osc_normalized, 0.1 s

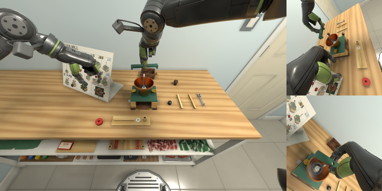R 535 -3 263, 0 -1 -100, 99 13 0, 17, tips 15 30 124, 23 62 125, 6 62 125, -10 43 56, -22 42 50. L 430 213 244, 0 -1 -100, -43 90 0, 22, tips 15 -21 125, 15 -73 126, 7 -43 74, -10 -40 66, -21 -39 59. Base. Head 0 46. Camera 103 3 499, 70 0 -72, 0 -100 0

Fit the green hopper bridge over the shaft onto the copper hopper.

[0.001, -0.001, -0.039, -0.012, 0.003, -0.053, 0.96, 0.000, 0.000, 0.000, 0.000, 0.000, 0.000, 0.000, 0.000, 0.000, 0.000, 0.000, 0.000, 0.000, 0.000, 0.000, 0.000, 0.000, 0.000, 0.000, 0.000, 0.000, 0.54, 0.000, 0.000, 0.000, 0.000, 0.000, 0.000, 0.000, 0.000, 0.000, 0.000, 0.000, 0.000, 0.000, 0.000, 0.000, 0.000, 0.000, 0.000, 0.000, 0.000]
